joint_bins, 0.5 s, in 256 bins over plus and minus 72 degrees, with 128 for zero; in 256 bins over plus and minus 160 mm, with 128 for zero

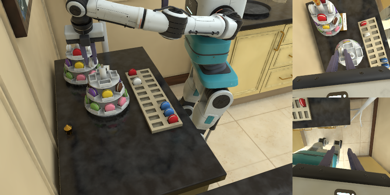R joints 134 52 -88 134 -45 97 -95, 240 -180 249, 0 0 -100, 0 -100 0, 50. L joints 107 31 -97 38 -65 99 -75, 610 289 221, 2 -30 -95, -100 -7 0, 21. Torso joints 391. Base. Camera 472 1120 707, -7 -76 -64, -99 10 -1

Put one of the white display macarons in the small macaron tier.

128 128 128 128 128 128 128 100 125 136 128 137 127 120 136 30 128 128 128 128
